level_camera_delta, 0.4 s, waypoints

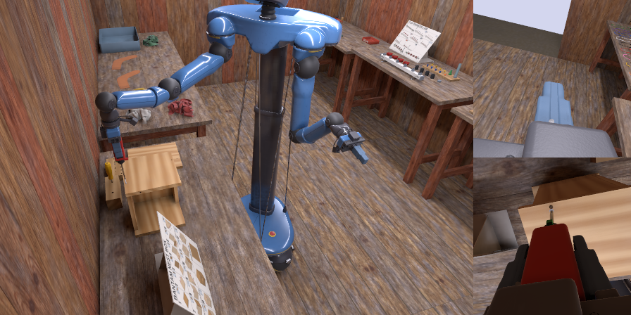R -472 843 1174, 2 100 1, -33 0 95, 46. L 518 830 1115, 38 27 -89, -92 0 -39, 0. Base. Camera 1300, 1 60 80, 100 -2 0

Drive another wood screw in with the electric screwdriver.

R501512500499500502490 L500500500500500500501 B500500500
